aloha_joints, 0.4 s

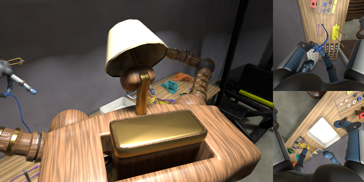R joints 47 107 -70 113 113 -100 43, 570 -151 526, 0 0 -100, 88 47 0, 163, tips 0 -148 155, 79 1 179, 0 35 132, -80 0 179. L joints 92 115 -69 100 119 -104 86, 497 569 617, 0 0 -100, -34 -94 0, 163, tips 0 149 155, 14 1 177, 0 -34 132, -15 -1 178. Torso joints 399. Base. Camera -434 177 1170, 80 -26 -54, -28 -96 5
[1.613, 2.009, -1.202, 1.746, 2.077, -1.820, 1.499, 0.84, 0.000, 0.149, 0.155, 0.014, 0.001, 0.177, 0.000, -0.034, 0.132, -0.015, -0.001, 0.178, 0.816, 1.864, -1.228, 1.974, 1.975, -1.752, 0.759, 0.83, 0.000, -0.148, 0.155, 0.079, 0.001, 0.179, 0.000, 0.035, 0.132, -0.080, 0.000, 0.179, 0.399, 0.000, 0.000, 0.000]

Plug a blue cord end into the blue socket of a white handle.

[1.613, 2.009, -1.202, 1.745, 2.077, -1.820, 1.499, 0.84, 0.000, 0.148, 0.155, -0.002, 0.000, 0.168, 0.000, -0.034, 0.133, 0.000, 0.000, 0.168, 0.816, 1.865, -1.228, 1.974, 1.975, -1.752, 0.759, 0.83, 0.000, -0.148, 0.155, 0.080, 0.001, 0.179, 0.000, 0.035, 0.132, -0.080, 0.000, 0.179, 0.399, 0.000, 0.000, 0.000]
